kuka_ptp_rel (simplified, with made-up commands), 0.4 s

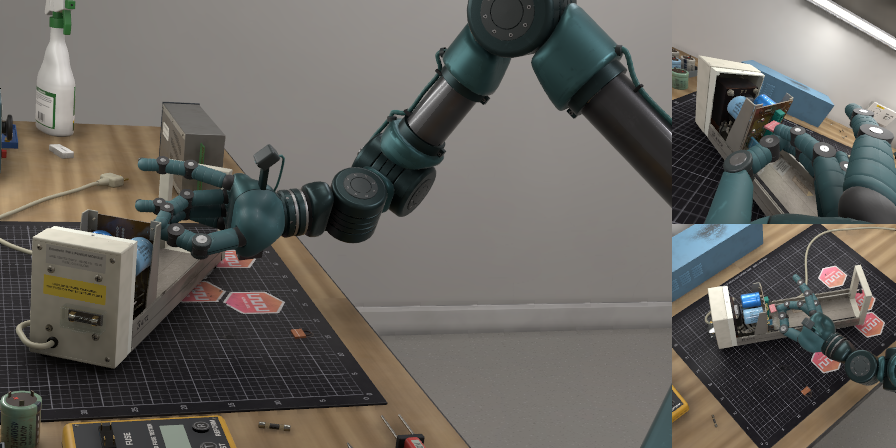R joints 93 48 110 -67 -32 6, 258 -680 116, 75 -65 -10, -56 -72 42, 0, tips 0 -4 143, 35 77 145, 12 -4 143, -12 3 145, -35 77 145. Camera 1244 1 521, -86 -40 -30, -45 89 11

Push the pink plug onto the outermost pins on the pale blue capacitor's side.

PTP_REL {A1 -3.71, A2 -8.73, A3 -4.42, A4 21.17, A5 22.85, A6 30.10}
SET_thumb({thumb_x 0.0, thumb_y 3.2, thumb_z -2.3})
SET_middle({middle_x 0.0, middle_y -1.7, middle_z -1.5})
SET_ring({ring_x 0.0, ring_y -2.7, ring_z -1.6})
